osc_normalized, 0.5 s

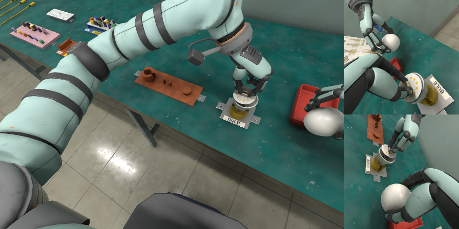R 432 -172 118, 0 0 -100, 77 63 0, 50, tips 13 10 105, 17 73 107, 3 71 105. L 477 -27 100, -2 -7 -100, 15 99 -7, 3, tips 12 -28 105, 13 -49 106, 6 -38 53. Base. Camera 216 28 411, 43 26 -87, 34 -93 -11

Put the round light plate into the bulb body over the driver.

[0.000, 0.000, 0.000, 0.000, 0.000, 0.000, 0.13, 0.000, 0.000, 0.000, 0.000, 0.000, 0.000, 0.000, 0.000, 0.000, -0.003, -0.034, -0.003, -0.003, -0.010, -0.074, 1.00, 0.000, 0.000, 0.000, 0.000, 0.000, 0.000, 0.000, 0.000, 0.000, 0.000, 0.000, 0.000]
